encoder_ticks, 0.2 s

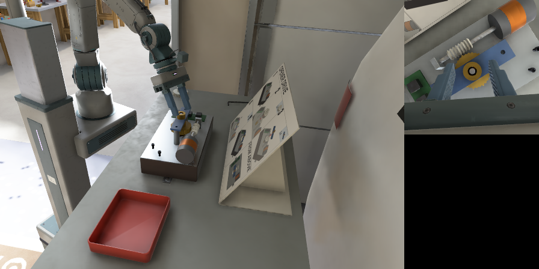R joints 137 5 40 118 -8 31 -174, 1 -481 152, -8 -46 -88, -99 14 2, 46. Torso joints 431. Base. Camera -649 -911 573, 73 40 -55, 50 -86 5
3605,2107,2508,3385,1962,2399,67,46,431,0,0,2048

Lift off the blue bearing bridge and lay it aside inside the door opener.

3599,2119,2504,3396,1944,2381,82,46,431,0,0,2048
